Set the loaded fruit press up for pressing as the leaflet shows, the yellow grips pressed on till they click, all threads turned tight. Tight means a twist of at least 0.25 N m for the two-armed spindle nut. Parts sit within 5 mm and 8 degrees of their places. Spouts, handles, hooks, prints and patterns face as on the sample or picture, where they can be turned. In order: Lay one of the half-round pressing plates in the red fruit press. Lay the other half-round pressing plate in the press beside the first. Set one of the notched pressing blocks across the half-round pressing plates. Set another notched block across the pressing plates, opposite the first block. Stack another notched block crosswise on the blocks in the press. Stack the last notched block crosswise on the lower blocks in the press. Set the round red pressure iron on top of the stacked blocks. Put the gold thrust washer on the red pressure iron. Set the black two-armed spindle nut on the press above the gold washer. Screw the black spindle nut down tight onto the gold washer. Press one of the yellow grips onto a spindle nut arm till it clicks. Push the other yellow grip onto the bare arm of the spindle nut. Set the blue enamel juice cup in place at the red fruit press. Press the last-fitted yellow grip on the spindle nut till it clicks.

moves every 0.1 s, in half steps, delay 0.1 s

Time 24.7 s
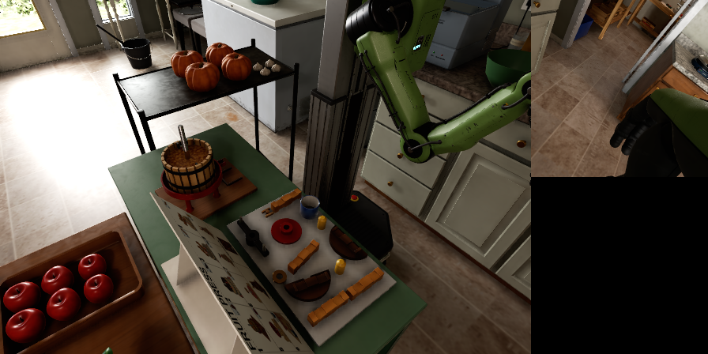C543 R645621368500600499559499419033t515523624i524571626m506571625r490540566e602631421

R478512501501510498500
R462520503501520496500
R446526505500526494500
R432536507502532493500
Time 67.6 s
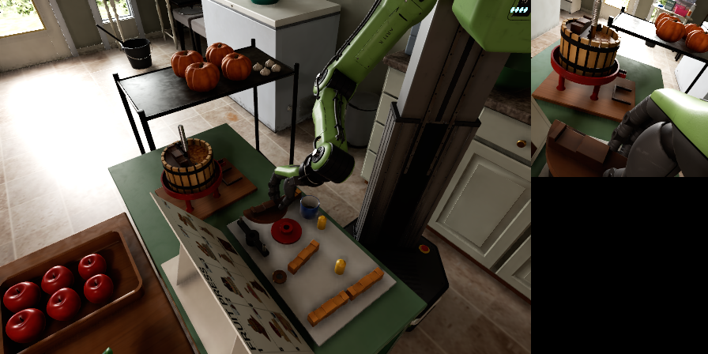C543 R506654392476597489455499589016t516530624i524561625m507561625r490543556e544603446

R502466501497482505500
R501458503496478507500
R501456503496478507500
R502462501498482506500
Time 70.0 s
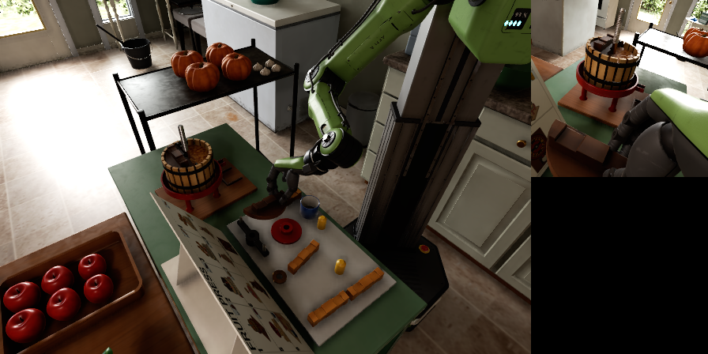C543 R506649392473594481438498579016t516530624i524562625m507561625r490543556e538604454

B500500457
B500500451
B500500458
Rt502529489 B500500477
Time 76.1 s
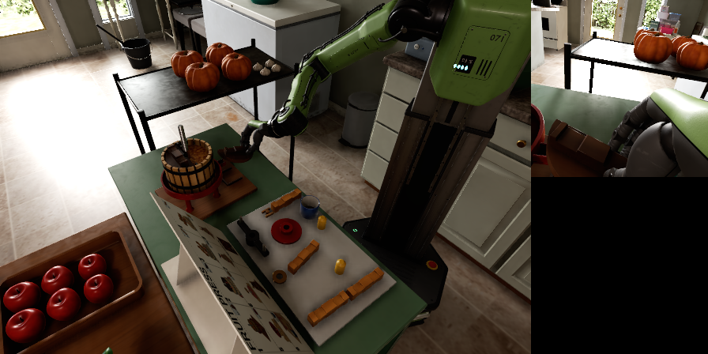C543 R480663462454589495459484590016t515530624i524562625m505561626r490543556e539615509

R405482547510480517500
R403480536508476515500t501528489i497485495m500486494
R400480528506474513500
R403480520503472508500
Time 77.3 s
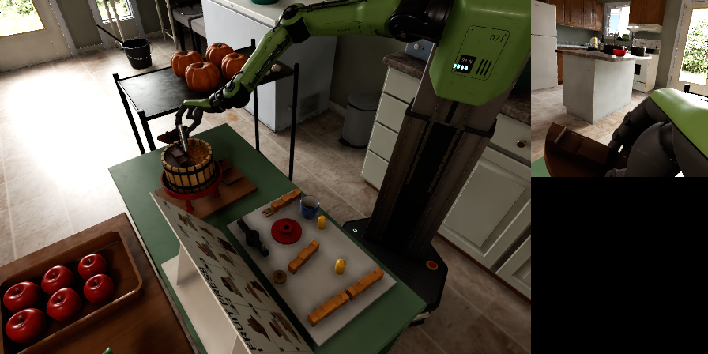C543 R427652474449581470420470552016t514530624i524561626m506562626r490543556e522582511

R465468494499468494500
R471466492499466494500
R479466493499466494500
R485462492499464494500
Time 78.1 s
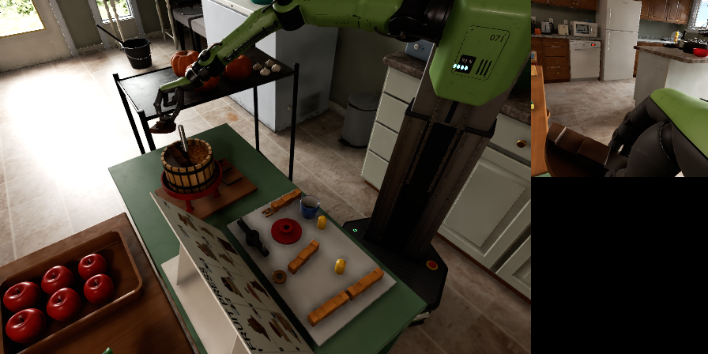C543 R418638470477584450403479508016t514530624i524561626m506561626r490543556e517571506

R517454490503462492500
R522456487503462492500
R526456485505462491500
R530456484507462491500
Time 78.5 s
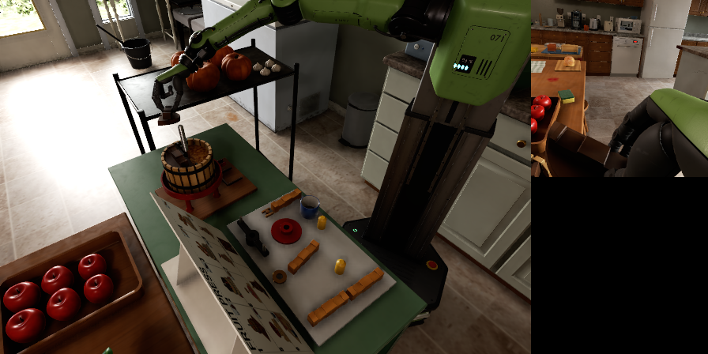C543 R422629468496585448403484481016t515530624i524561626m506561626r490543556e515566504

R535458480507464491500
R537464474509464491500
R538474468511466491500
R537488458515466492500
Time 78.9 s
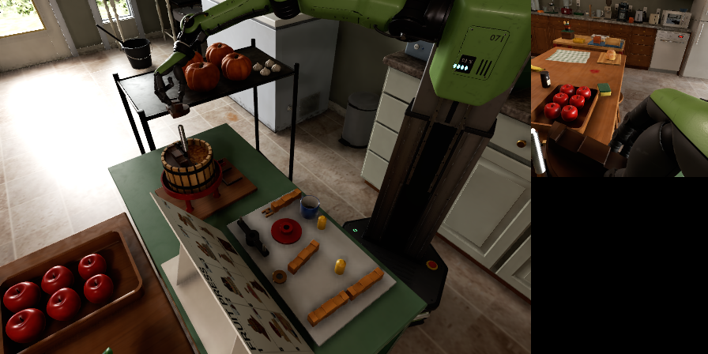C543 R430620465514588455411491456016t515530624i524561626m506561626r490543556e513561499

R535506448519468494500
R530536439520476502500
R524560438517484508500
R518570450512494514500
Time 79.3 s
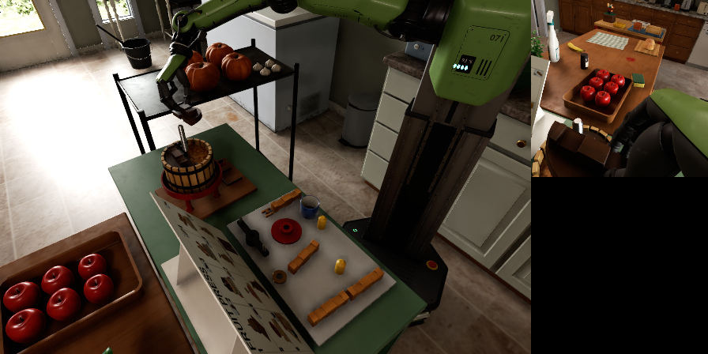C543 R437622455525592470422501437016t515530624i524561626m506561626r490543556e510556492

R511564463510500515500
R507550477508502515500
R504532484504502513500
R503520490503502508500
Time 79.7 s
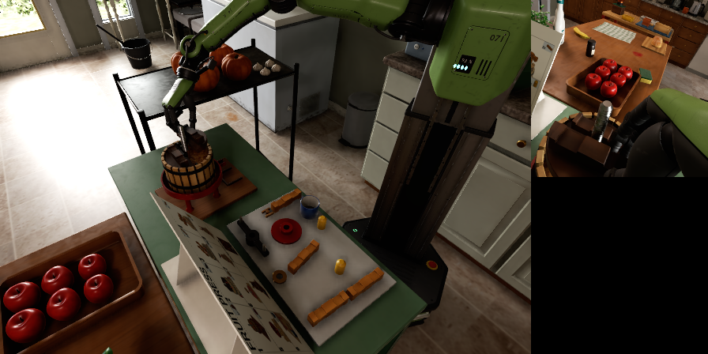C543 R439636447516596479424499435016t515530624i524561626m506561626r490543556e510555491

R503514494503502504500
hold
hold
hold
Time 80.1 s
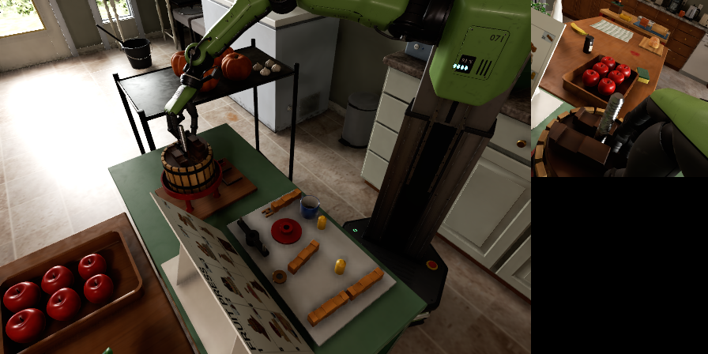C543 R440639446512597481423497436016t515530624i524561626m506561626r490543556e510556491

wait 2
R500500500496502500500
R502500500494504499500
R502500500496504500500
hold
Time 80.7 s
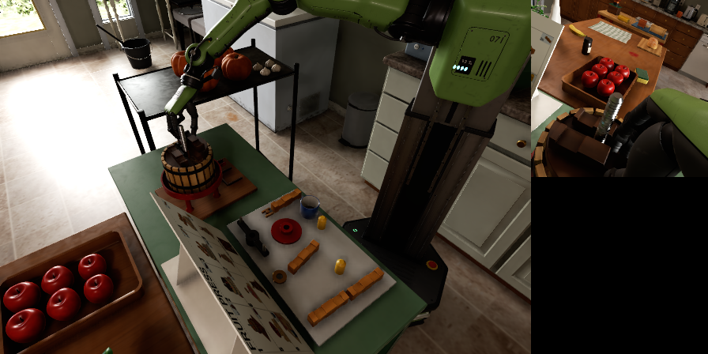C543 R440639446512597479423496437016t515530624i524561626m506561626r490543556e510557492

hold
hold
hold
hold
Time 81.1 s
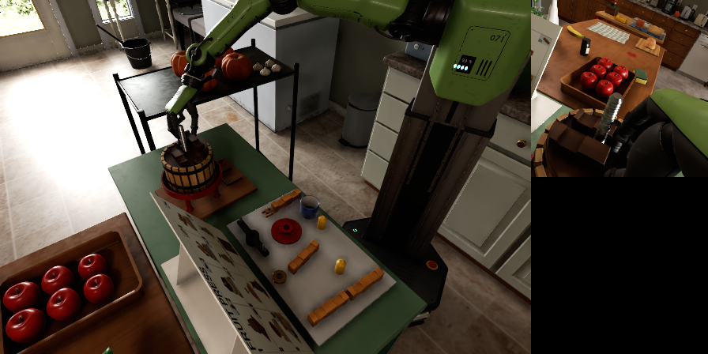C543 R440639446512597478422496438016t515530624i524561626m506561626r490543556e510556492

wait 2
R500502500
R500504500
R500506500
R500506498
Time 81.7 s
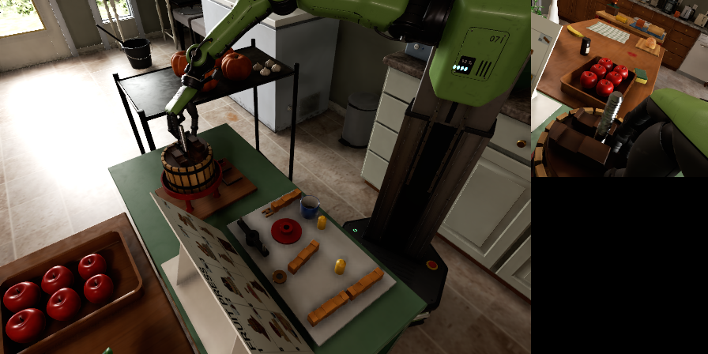C543 R440640446512597478422496438016t515530624i524561626m506561626r490543556e510557492

R500508498
R500506500
R500508500
R502508500
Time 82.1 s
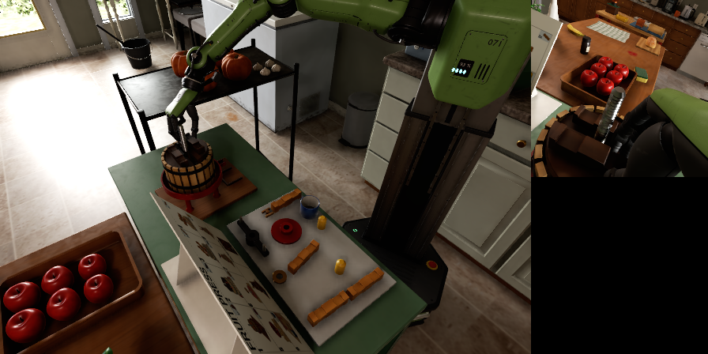C543 R439641445512597478422496438016t515530624i524561626m506561626r490543556e510559492

R502510500
R500508500
R500508500
R500504500
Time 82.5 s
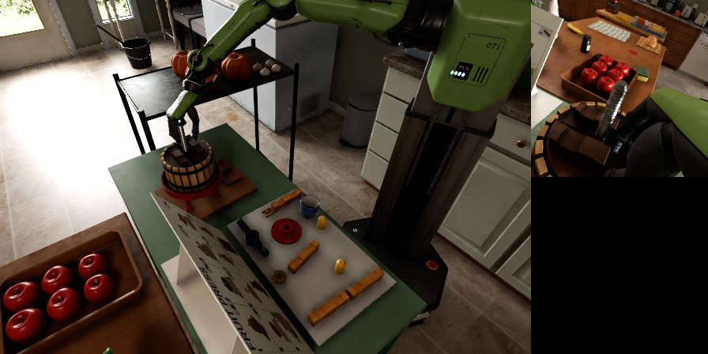C543 R440644446512597478422496438016t515530624i524561626m506561626r490543556e510561492

R500504498e500504498
R500504498
R500502500
hold
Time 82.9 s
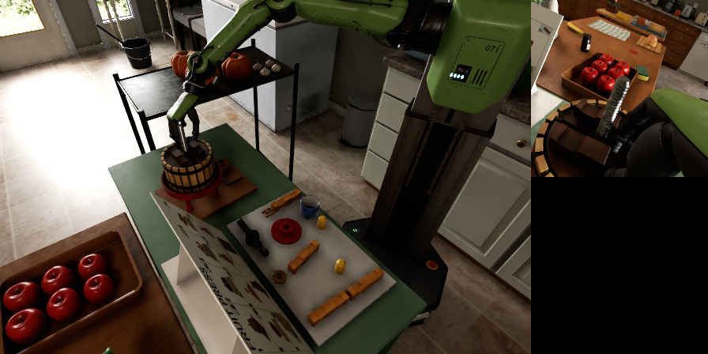C543 R440645445512597478422496438016t515530624i524561626m506561626r490543556e510562492

hold
hold
R500500498
R500504498502500502500
R500506498
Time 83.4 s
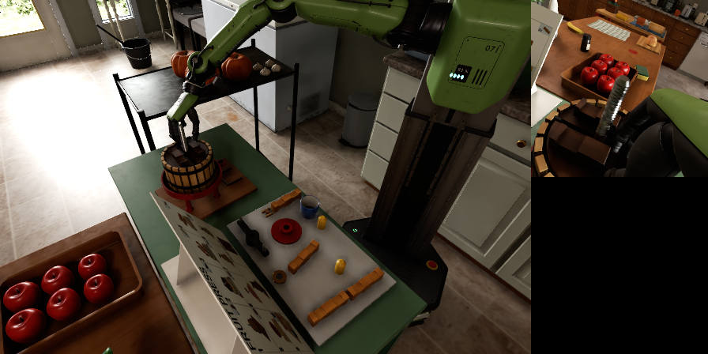C543 R439645445512597478422496438016t515530624i524561626m506561626r490543556e510562492

hold
R500500498500500500500
hold
hold
R500500500500500500500t502517495i498490497m500491496
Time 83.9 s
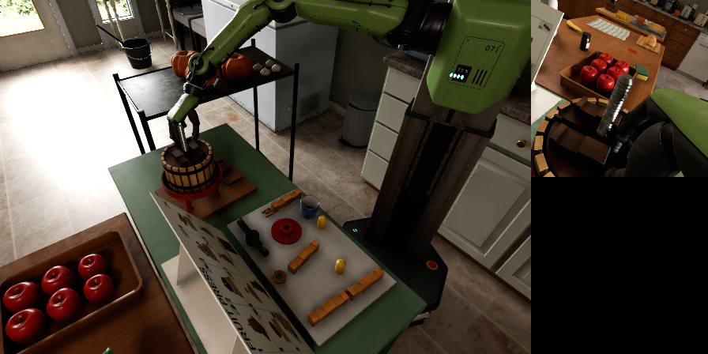C543 R439645445511597479422495438016t515530624i524561626m506561626r490543556e510562492

Rt500503499i500498499m500498499
Rt500499500i500501500m500501500
Rt500498500i500503500m500503500
Rt500497500i500504500m500504500
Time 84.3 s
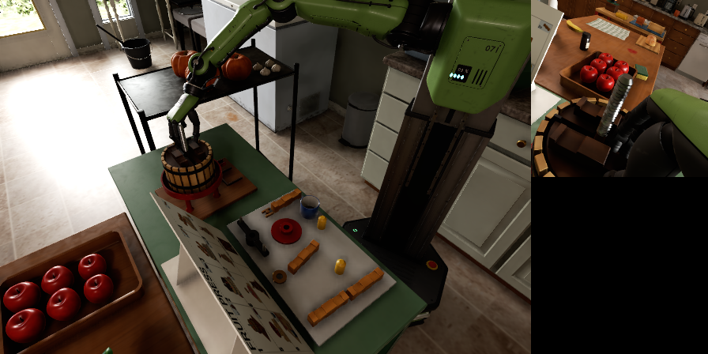C543 R439645445511597480422495438020t515528624i524563626m506563626r490543556e510562492

Rt500495500i500506500m500508500r500499502
Rt500494500i500506500m500507500r500499505
Rt500497500m500505499r500497506
Rr500498506
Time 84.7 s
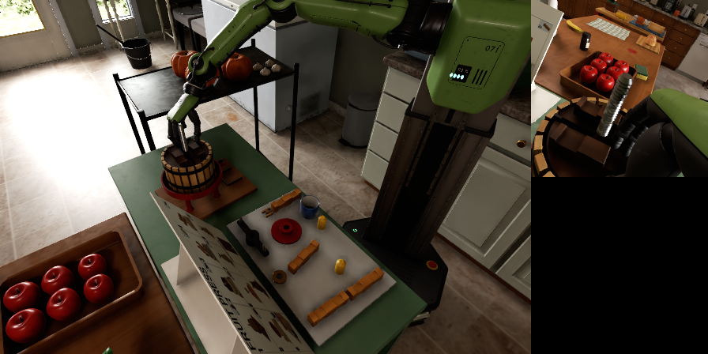C543 R439646445511597479422495438032t515523624i524569626m506570626r490542559e510562492

Rm500500499r500499505
R500496500
R498488500498496500500r500500502
R496474503498492498500
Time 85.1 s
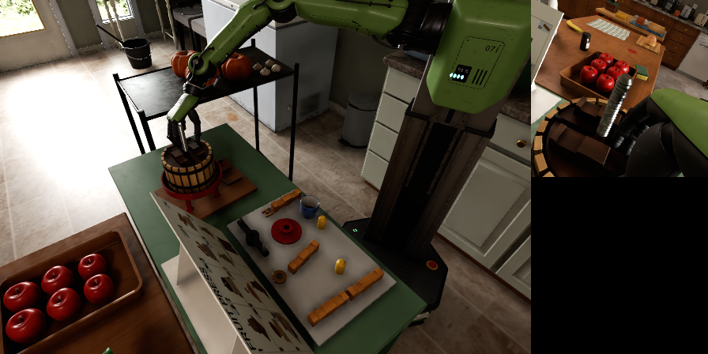C543 R439645445511597479422495438033t515523624i524571626m506571625r490540565e510562492

R488454513499488496500r500500501
R481448522498490498500
R472460533496504501500
R467486540496518503500
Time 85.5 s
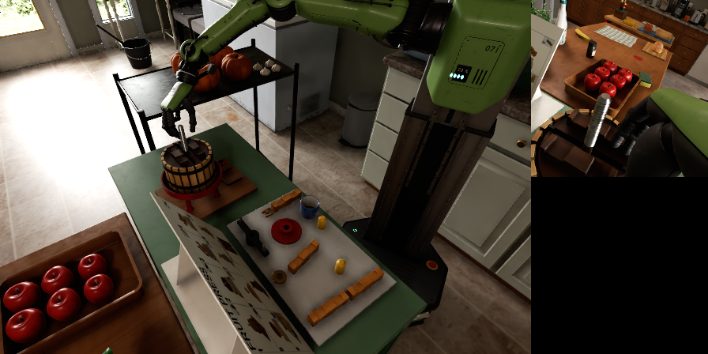C543 R436636448514597479426495433033t515523624i524571626m506571625r490540566e510561491

R469516540495530505500
R473540535495536507500
R480550532495538509500
R486552531497538512500
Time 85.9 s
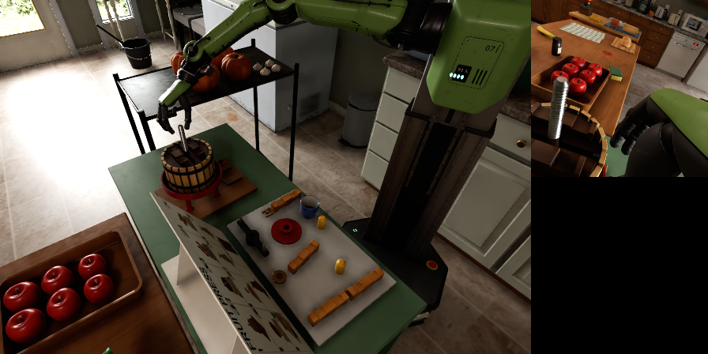C543 R430640456504596473414490451033t515523624i524571626m506571625r490540566e511564495

R494556530497538512500
R503558527497538510500
R511556524497536510500
R518554520497536510500
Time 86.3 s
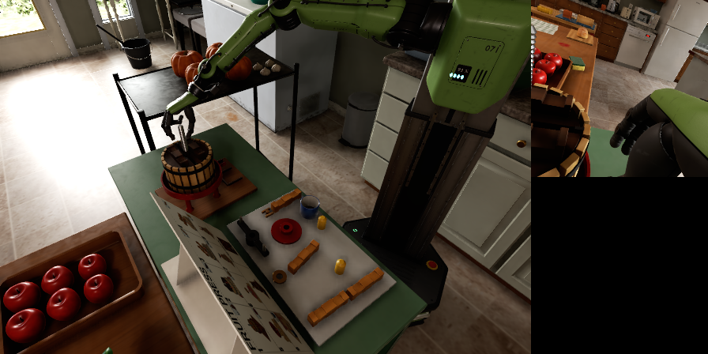C543 R429652462490595471405482476033t515523624i524571626m506571625r490540566e513570501

R526554517497536510500
R536552517499536508500
R543548513499536508500
R551542508499534508500
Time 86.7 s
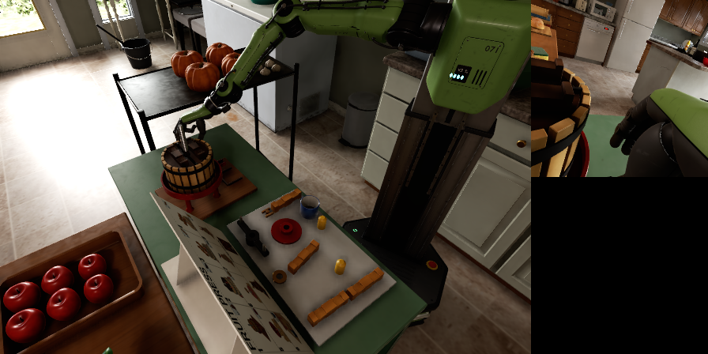C543 R434663466476594474403476501033t515523624i524571626m506571625r490540566e517577507

R558538505499534506500
R564534504500532504500
R568532502500532502500
R574528501500534502500
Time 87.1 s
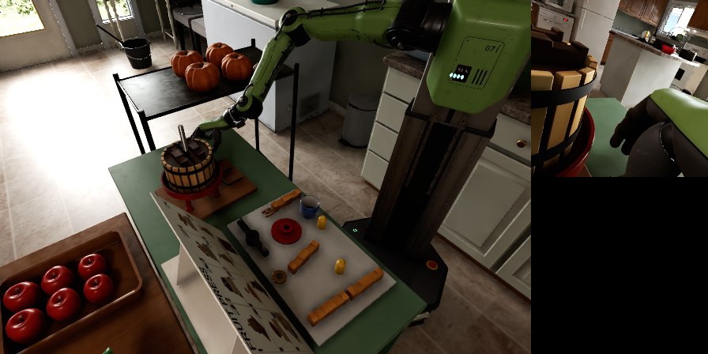C543 R446671467467592480407472525033t515523624i524571626m506571625r490540566e522586513

R580524502500536500500
R587520501498536498500
R591518501499536496500
R593516501499538494500
